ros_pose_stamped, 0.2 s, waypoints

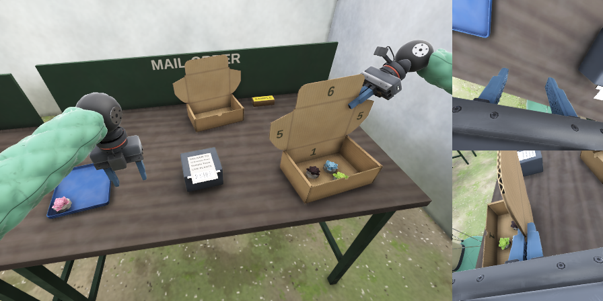R 848 -156 1032, -9 81 -58, 100 9 -3, 2. L 782 528 941, 0 -1 -100, 9 -100 1, 61. Base. Camera 313 350 1416, 73 -14 -67, -21 -98 -3
right_pose: {position: {x: 0.8477, y: -0.1556, z: 1.0318}, orientation: {x: -0.603, y: -0.652, z: -0.301, w: 0.348}}
right_gripper: {position: 0.0022}
left_pose: {position: {x: 0.7820, y: 0.5280, z: 0.9410}, orientation: {x: 0.999, y: 0.044, z: -0.001, w: 0.004}}
left_gripper: {position: 0.0613}
base: {forward: 0.0000, left: 0.0000, turn_left: 0.000}

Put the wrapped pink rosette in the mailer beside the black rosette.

right_pose: {position: {x: 0.8478, y: -0.1556, z: 1.0318}, orientation: {x: -0.603, y: -0.651, z: -0.302, w: 0.347}}
right_gripper: {position: 0.0000}
left_pose: {position: {x: 0.7931, y: 0.5922, z: 0.9398}, orientation: {x: 0.999, y: 0.046, z: 0.001, w: 0.001}}
